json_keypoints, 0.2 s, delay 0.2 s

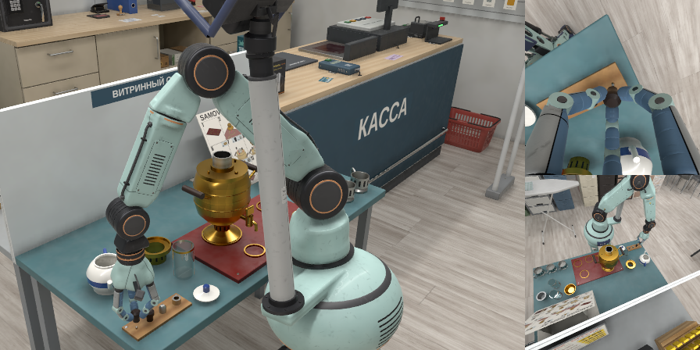R 193 364 44, 0 1 -100, 85 53 0, 16, tips 0 -16 146, 13 8 146, -14 8 146. Base. Camera -621 934 879, 56 -70 -44, -77 -64 3
{"arm": {"points": [193.5, 362.9, 163.8, 178.1, 354.6, 43.8, 208.6, 373.4, 43.9], "thumb": [0.0, -16.2, 145.8], "index": [13.3, 8.1, 145.9], "middle": [-14.2, 7.6, 145.9]}, "base": [0.0, 0.0, 0.000]}

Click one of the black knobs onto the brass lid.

{"arm": {"points": [202.2, 339.1, 227.2, 187.4, 331.2, 107.1, 216.5, 349.1, 107.2], "thumb": [0.0, 7.1, 131.9], "index": [-15.9, -9.6, 123.0], "middle": [15.8, -9.1, 123.0]}, "base": [-0.2, -0.2, 0.000]}
